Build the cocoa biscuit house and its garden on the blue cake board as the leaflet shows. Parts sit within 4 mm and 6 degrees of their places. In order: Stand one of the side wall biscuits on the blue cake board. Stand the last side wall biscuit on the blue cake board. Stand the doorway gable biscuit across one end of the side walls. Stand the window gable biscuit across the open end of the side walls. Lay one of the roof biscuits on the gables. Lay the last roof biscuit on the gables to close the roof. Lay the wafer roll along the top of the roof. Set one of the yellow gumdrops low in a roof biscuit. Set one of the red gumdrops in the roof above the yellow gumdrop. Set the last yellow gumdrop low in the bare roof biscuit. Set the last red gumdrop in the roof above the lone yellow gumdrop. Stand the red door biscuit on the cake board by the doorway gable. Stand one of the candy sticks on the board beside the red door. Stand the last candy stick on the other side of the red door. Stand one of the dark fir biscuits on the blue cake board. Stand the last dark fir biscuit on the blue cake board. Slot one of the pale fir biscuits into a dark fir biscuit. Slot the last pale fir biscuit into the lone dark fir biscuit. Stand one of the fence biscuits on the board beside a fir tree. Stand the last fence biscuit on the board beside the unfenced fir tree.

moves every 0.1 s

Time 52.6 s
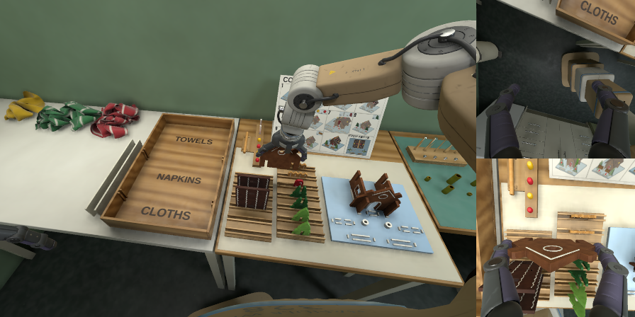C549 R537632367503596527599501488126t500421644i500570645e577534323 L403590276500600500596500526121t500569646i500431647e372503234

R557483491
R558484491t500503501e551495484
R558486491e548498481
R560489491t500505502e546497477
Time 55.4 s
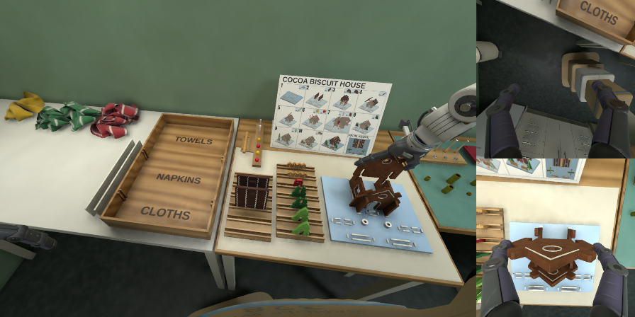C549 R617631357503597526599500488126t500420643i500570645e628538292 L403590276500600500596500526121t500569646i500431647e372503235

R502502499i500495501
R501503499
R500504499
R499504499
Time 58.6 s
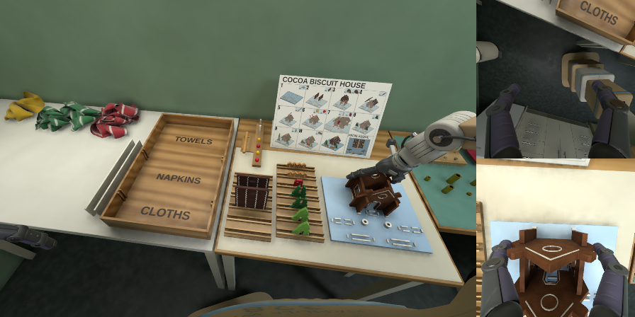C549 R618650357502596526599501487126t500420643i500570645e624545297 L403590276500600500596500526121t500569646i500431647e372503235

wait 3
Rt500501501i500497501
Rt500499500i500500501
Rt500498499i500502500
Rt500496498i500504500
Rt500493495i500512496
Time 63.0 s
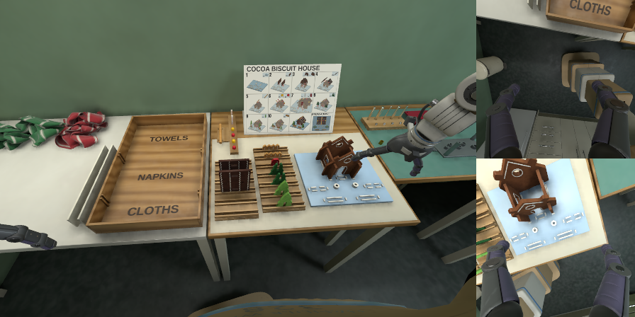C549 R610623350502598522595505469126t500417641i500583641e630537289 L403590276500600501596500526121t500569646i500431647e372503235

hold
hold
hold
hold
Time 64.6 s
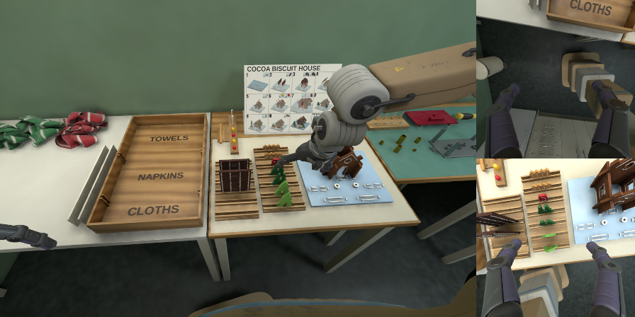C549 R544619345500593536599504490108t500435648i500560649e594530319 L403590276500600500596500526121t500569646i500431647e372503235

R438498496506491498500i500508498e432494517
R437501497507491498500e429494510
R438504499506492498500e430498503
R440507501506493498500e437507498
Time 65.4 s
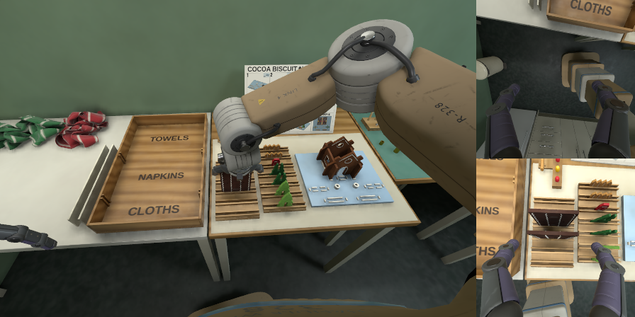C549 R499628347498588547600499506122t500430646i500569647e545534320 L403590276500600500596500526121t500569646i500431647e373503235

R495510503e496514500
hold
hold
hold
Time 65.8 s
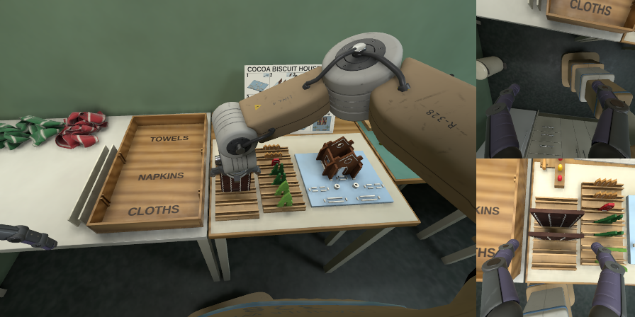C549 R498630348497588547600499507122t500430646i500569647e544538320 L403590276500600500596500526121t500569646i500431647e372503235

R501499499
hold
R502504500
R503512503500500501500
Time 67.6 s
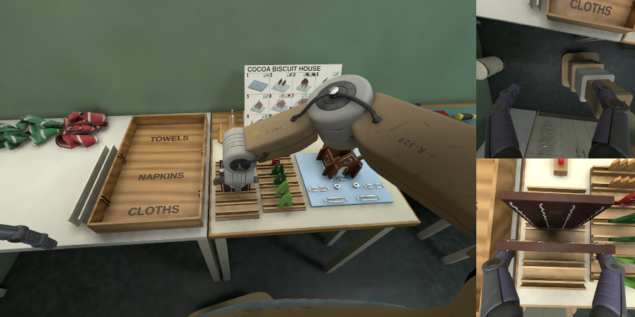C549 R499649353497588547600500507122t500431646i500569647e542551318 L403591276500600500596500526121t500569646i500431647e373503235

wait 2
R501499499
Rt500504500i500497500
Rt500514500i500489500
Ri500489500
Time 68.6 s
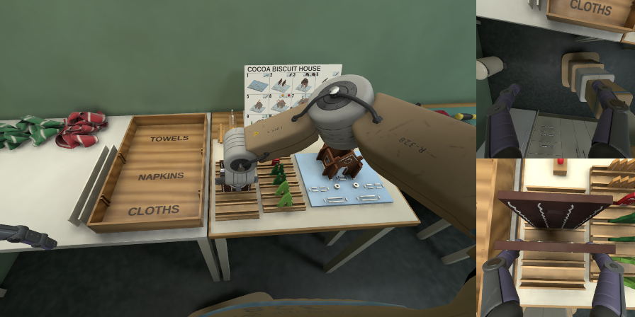C549 R499649353497588547600500507102t500439647i500558648e543551318 L403591276500600500596500526121t500569646i500431647e372503235

Rt500514502i500477501
R501498499t500516501i500475499
R501489499t500517500
R502477499
R508464497501503502500
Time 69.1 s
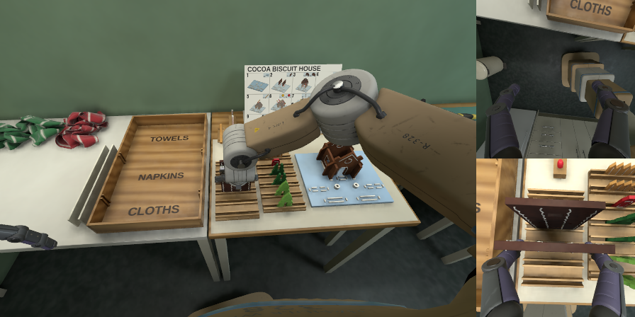C549 R499645353496588547600500507098t500441647i500556648e544548319 L403591276500600500596500526121t500569646i500431647e373503235

R515455494501507505500
R526454492502514510500
R536459491503521515500
R541467492503526519500
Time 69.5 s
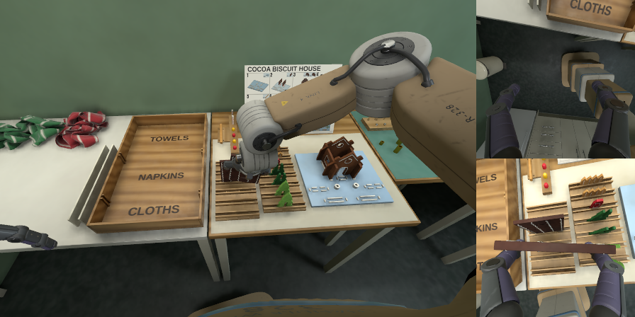C549 R509627350493586551598515488098t500441646i500556647e558537323 L403591276500600500596500526121t500569646i500431647e373503235

R540476494503528521500
R540482495503529523500
R540486497502528523500e545498498
R539489499502526523500e547500494
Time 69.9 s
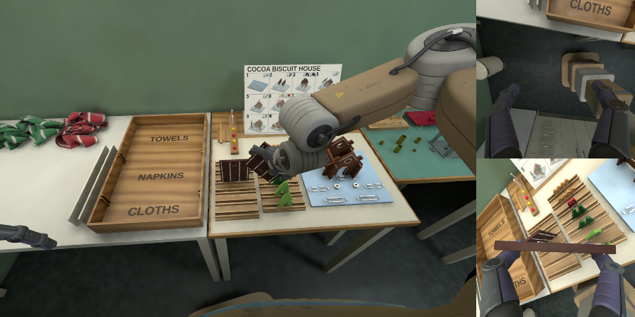C549 R522620349488581557580542457098t500441646i500556647e576535324 L403590276500600500596500526121t500569646i500431647e372503235

R540490500502527524500
R541492501501526525500
R540494502500525526500
R540495503500524526500
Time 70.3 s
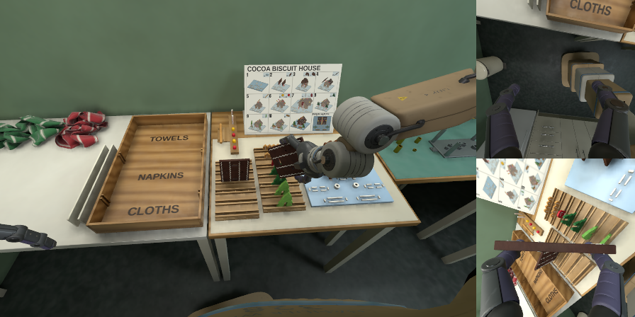C549 R539616350483575564540564435098t500441646i500556647e601538316 L403590276500600500596500526121t500569646i500431647e372503234

R540496503499524527500
R539496505499522527500
R539496507500522528500
R540497510500522529500
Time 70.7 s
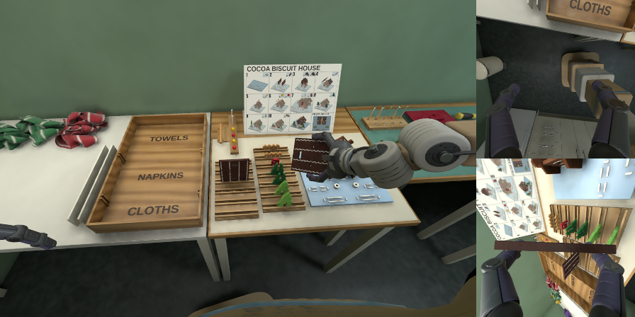C549 R557615353478568570481567428098t500441646i500556647e626544294 L403590276500600500596500526121t500569646i500431647e372503235

R539498511500521529500
R539500511499519530500
R539501511498519531500
R538502512498518531500
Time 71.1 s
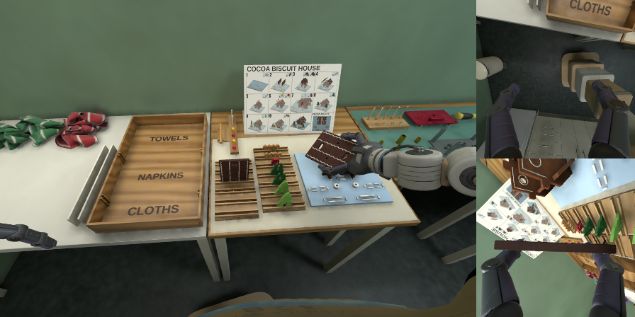C549 R573615358473560576436547440098t500441646i500556647e635544279 L403590276500600500596500526121t500569646i500431647e372503235

R537503512498518531500
R536505513497517531500
R535506514496516531500
R534506515495515532500
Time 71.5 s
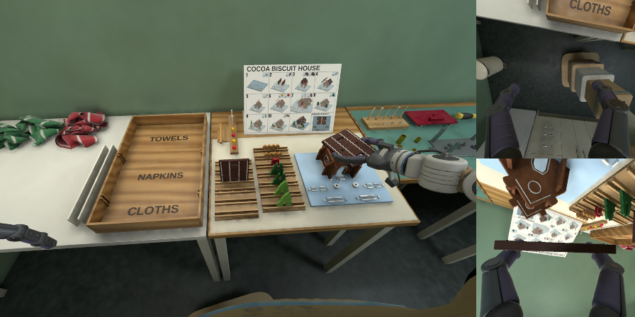C549 R587617363468551580411514456098t500441646i500556647e636543275 L403590276500600500596500526121t500569646i500431647e372503235

R535507515495515533500
R534509516495514532500
R534511518494514532500
R534515521494513530500e484524527
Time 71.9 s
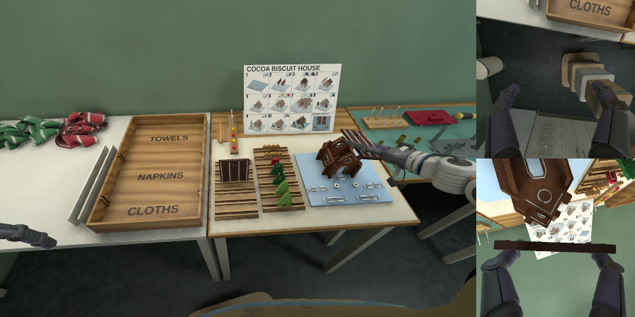C549 R602621371463542583409467476098t500441646i500556647e634548280 L403590276500600500596500526121t500569646i500431647e372503235

R534519524495511528500e476536529
R525520523496508522500e473547522
R514523518497505515500e471553511
R507523514499504509500e466556504
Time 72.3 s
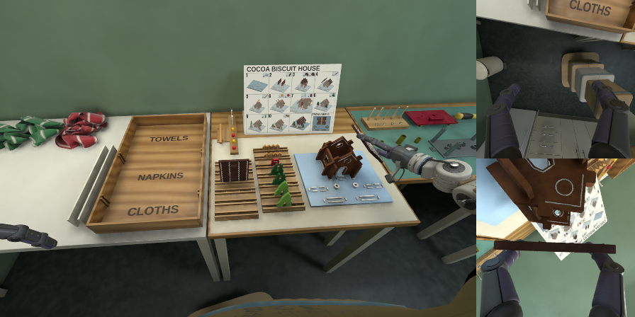C549 R614631382459534585426433491098t500441646i500556647e623567289 L403590276500600500596500526121t500569646i500431647e371503235

R501522508499504505500e467548502
R495519502499504503500e473533501
R494510500e485516501
hold
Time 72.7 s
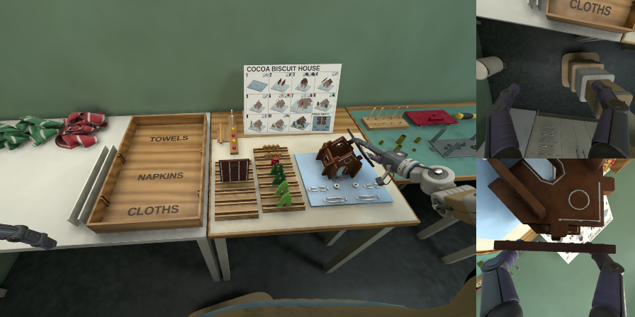C549 R613639384460533585430429495098t500441646i500556647e613581289 L403590276500600500596500526121t500569646i500431647e372503235

hold
hold
hold
hold
R498497499
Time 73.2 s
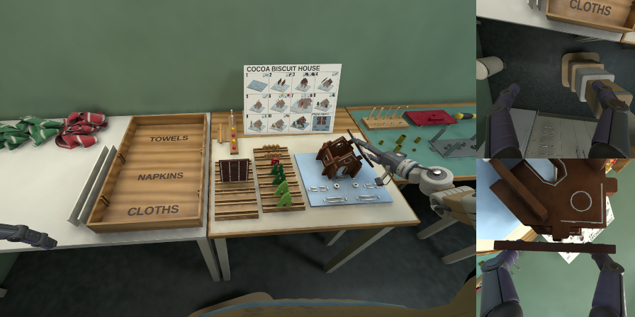C549 R613639384460533586430429495098t500441646i500556647e613581289 L403590276500600500596500526121t500569646i500431647e372503235

R497497499
hold
hold
hold
R498498498
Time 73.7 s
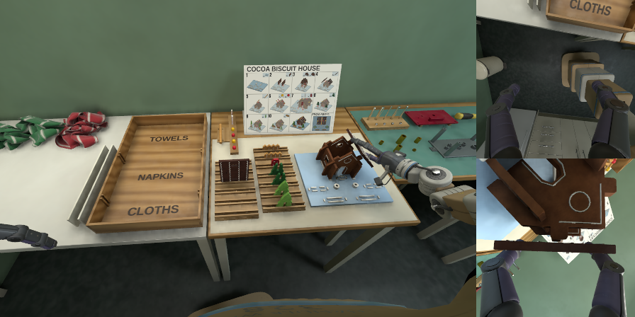C549 R612639384460533586430429495098t500441646i500556647e613581289 L403590276500600500596500526121t500569646i500431647e372503235

R496499498500500499500
R494500498
R494501498
R495501498
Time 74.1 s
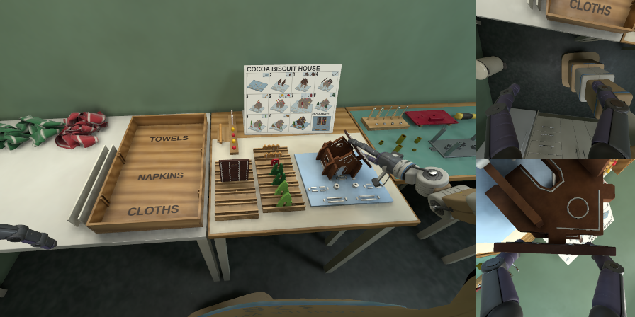C549 R611640384461533586429430495098t500441646i500556647e614579289 L403590276500600500596500526121t500569646i500431647e372503235

R496502498
R495502498
R495502498
R500497498
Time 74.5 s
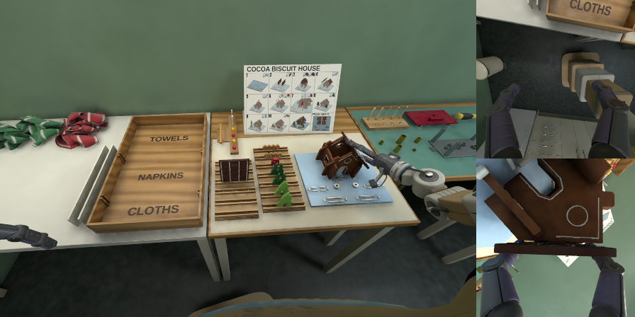C549 R609642384461533586429429495098t500441646i500556647e613580290 L403590276500600500596500526121t500569646i500431647e372503235

hold
hold
hold
hold
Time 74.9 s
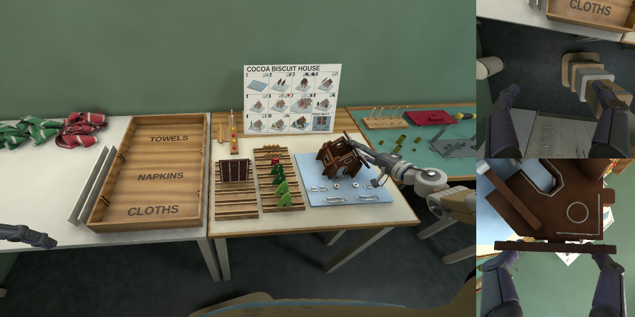C549 R610641384461533586429430495098t500441646i500556647e614580289 L403590276500600500596500526121t500569646i500431647e372503235

hold
R499498499
R498499499
R497500499
R497500498
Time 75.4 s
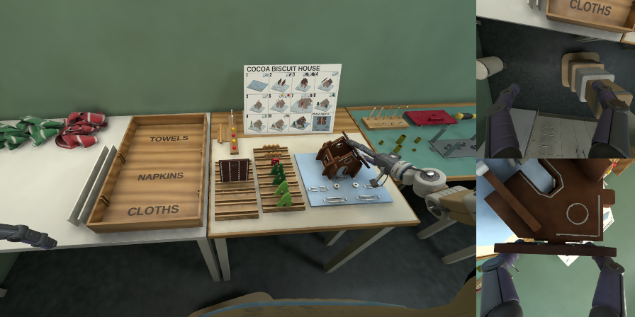C549 R610641384461533586429430495098t500441646i500556647e613580290 L403590276500600500596500526121t500569646i500431647e372503235

R497500498500499500500
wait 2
Rt500514501i500478500
Rt500506501i500490501
Rt500499500i500501500
Rt500497500i500502500
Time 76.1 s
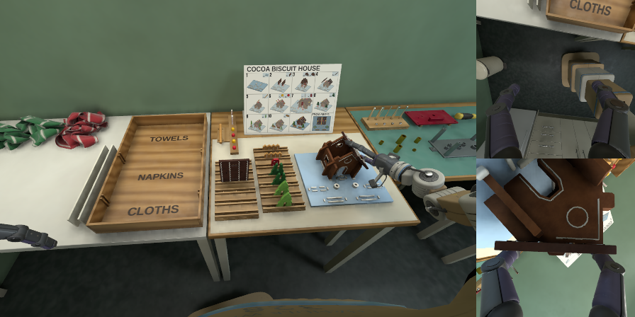C549 R609642384460534585429429495103t500439646i500558647e612581289 L403590276500600500596500526121t500569646i500431647e372503235

Rt500496500i500504500
Rt500491500i500510500
hold
Rt500496500
hold
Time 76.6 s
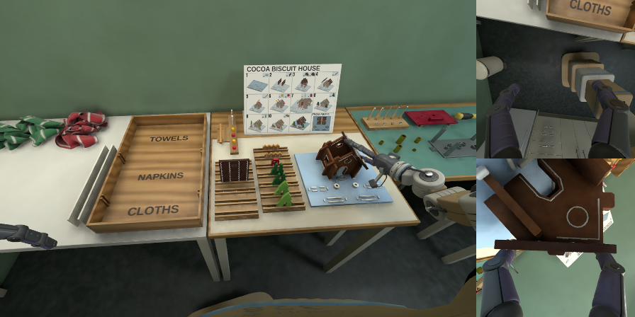C549 R609642384460533585429429495121t500431646i500568647e612581289 L403590276500600500596500526121t500569646i500431647e372503235

hold
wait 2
R507490493t500499500i500501500
R512482487499500499500
R508477482497499496500
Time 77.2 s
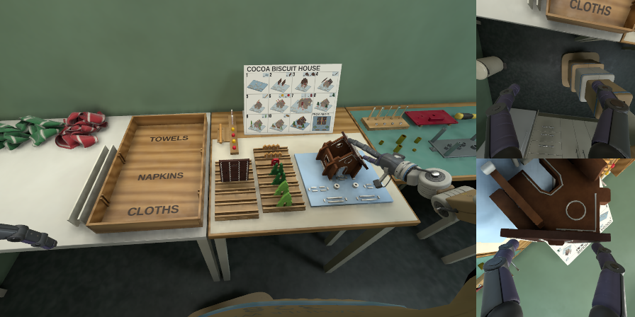C549 R612639382460534585429430495123t500430646i500569647e618576289 L403590276500600500596500526121t500569646i500431647e372503235

R501477477495498492500
R495478473492497489500
R484480473488495484500
R474482472484492480500
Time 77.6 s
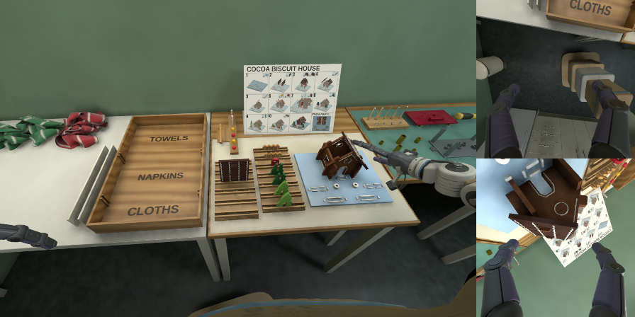C549 R610631372465549580419442500123t500430646i500570647e632551283 L403590276500600500596500526121t500569646i500431647e371503235

R463481470480488477500
R458480469477485476500
R458479470476482475500
R458479471475481475500
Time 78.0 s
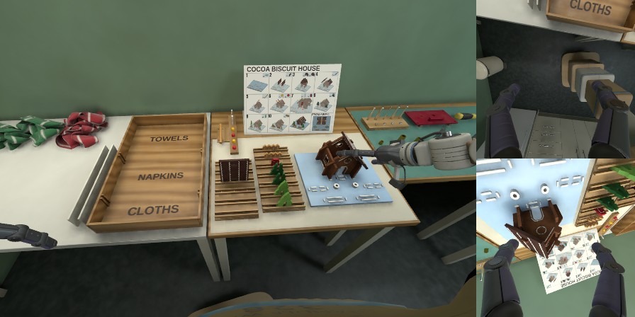C549 R594625359474580554404471496123t500430646i500570647e635542278 L403590277500600500596500526121t500569646i500431647e372503236

R460478473475481477500e474487553 Le500501501
R461476473474481479500e461479563
R464471471474481481500e454471561
R465467467475483484500e450464552
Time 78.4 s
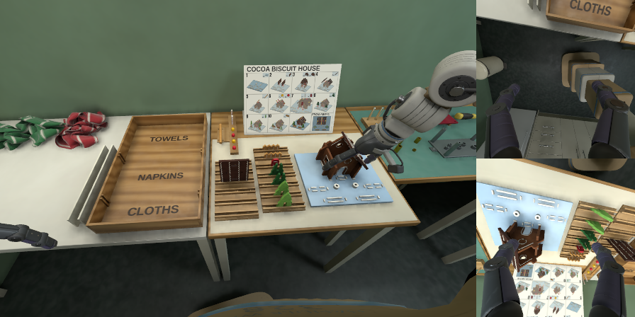C549 R578616346490598518404495474123t500430646i500570647e623534299 L403590276500600500596500526121t500569646i500431647e372503235

R469461464482488489500e460459532
R474457461490494494500e475456511
R478457459e485456498
R480460461e489456491
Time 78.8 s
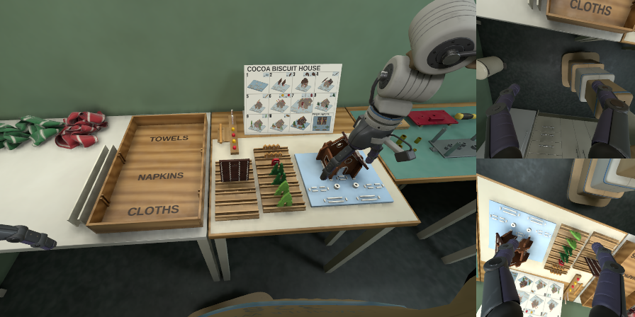C549 R569602332499600502407500463123t500430646i500570647e613517304 L403590276500600500596500526121t500569646i500431647e372503234

R483469469e489468493
R487479478e491482497
R491488487e494491500
R496495495498500500500e496496501
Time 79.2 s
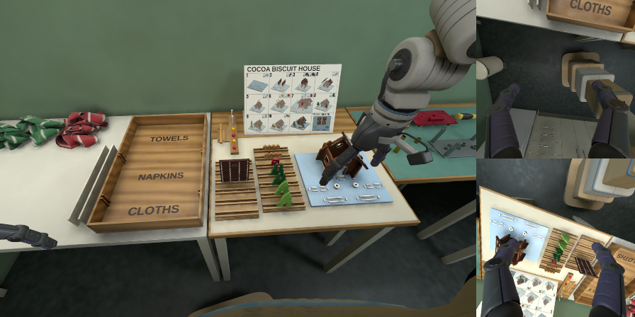C549 R562591321500600501407501463123t500430646i500570647e610507302 L403590276500600500596500526121t500569646i500431647e372503235

hold
hold
hold
hold
hold
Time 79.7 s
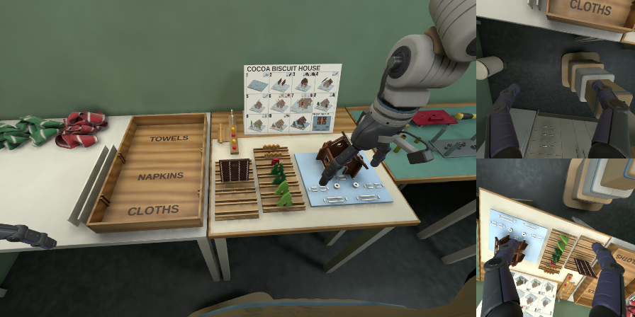C549 R562591321500600500407500463123t500430646i500570647e610507302 L403590276500600500596500526121t500569646i500431647e372503235

hold
hold
B500499499
R501499498 B500497492
B500492482
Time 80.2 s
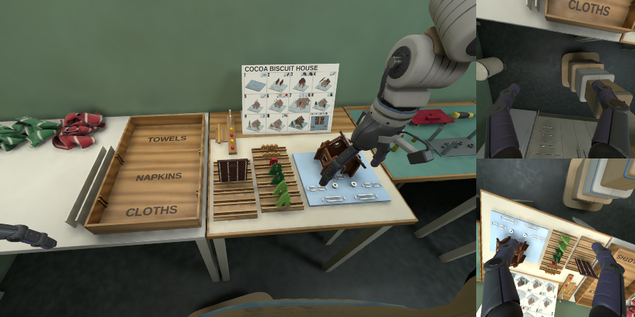C549 R562591320500600500407500463123t500430646i500570647e610507302 L403590276500600500596500526121t500569646i500431647e372503235

B500486470
B500481459
B499476449
B499472440
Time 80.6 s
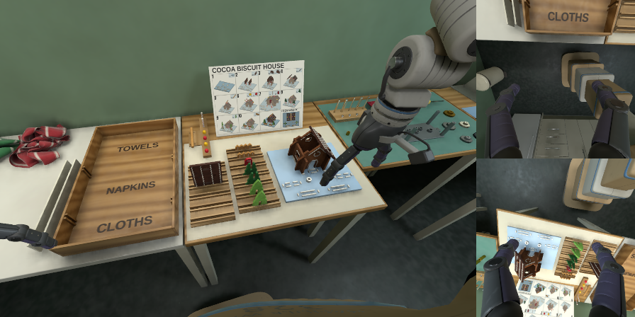C549 R562591320500600500407500463123t500430646i500570647e608507303 L403590276500600500596500526121t500569646i500431647e371503232

B499469433
B499466425
B498464421
B498464420
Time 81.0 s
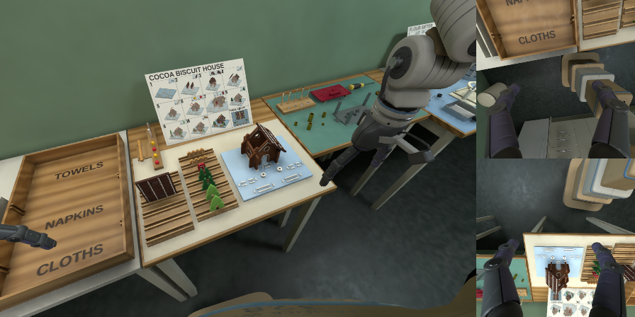C549 R562591320500600500407500463123t500430646i500570647e606507304 L403590276500600500596500526121t500569646i500431647e370503230

B498462418
B498464422
B498466425
B499468431
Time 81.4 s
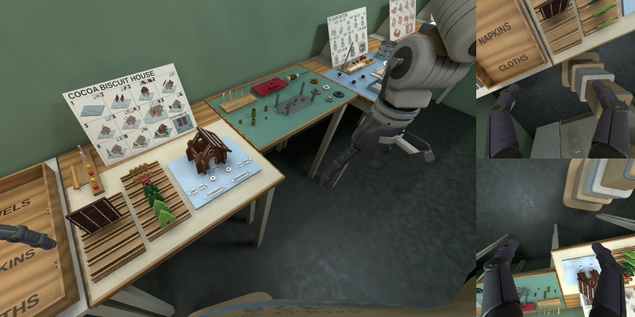C549 R562591320500600500407500463123t500430646i500570647e606507304 L403590276500600500596500526121t500569646i500431647e370503230

B499470436
B499475446
B499480456
B500484466
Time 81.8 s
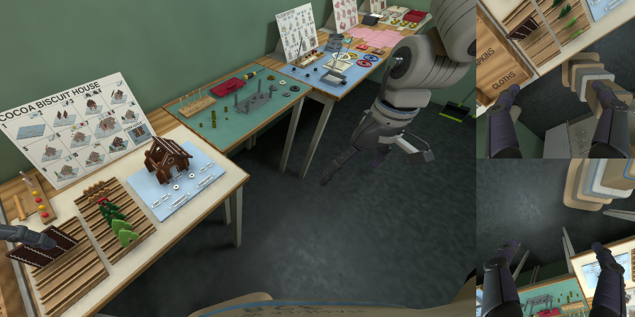C549 R562591320500600500407500463123t500430646i500570647e608507303 L403590276500600500596500526121t500569646i500431647e370503233

B500489477
B500495489
hold
hold
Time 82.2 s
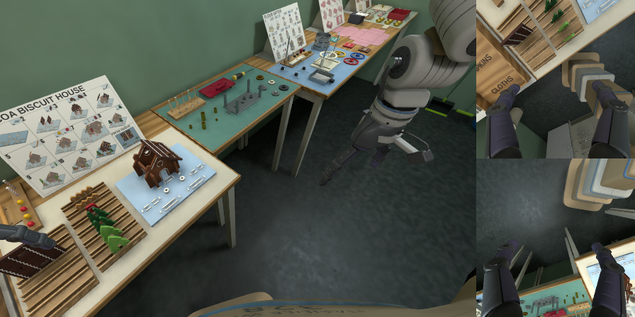C549 R562591320500600500407500463123t500430646i500570647e610507302 L403590276500600500596500526121t500569646i500431647e371503235

hold
hold
hold
Lt500501499i500499499
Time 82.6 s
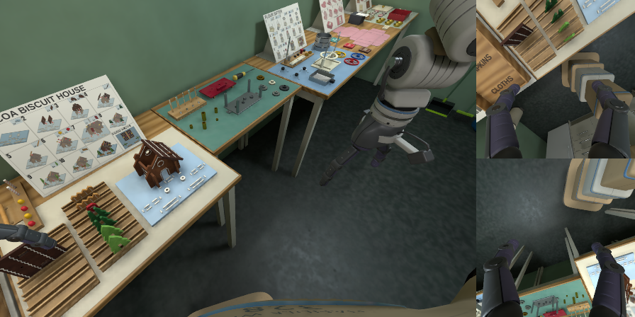C549 R562591320500600500407500463123t500430646i500570647e610507302 L403590276500600500596500526121t500569646i500431647e372503235

Lt500509497i500492497
Lt500520490i500480491
Lt500527484i500472485
Lt500523484i500475485
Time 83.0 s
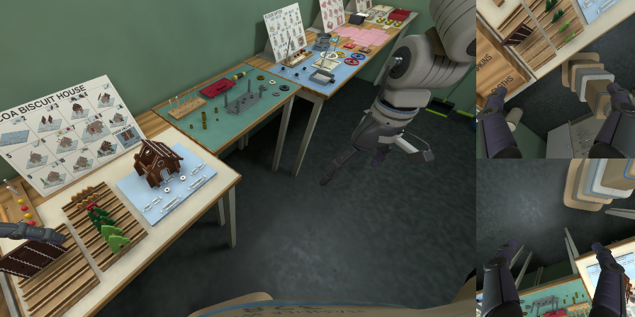C549 R562591320500600500407500463123t500430646i500570647e610507302 L403590276500600500596500526126t500593633i500409636e372503235

hold
hold
hold
hold
L494506500501494501500t500490508i500511507
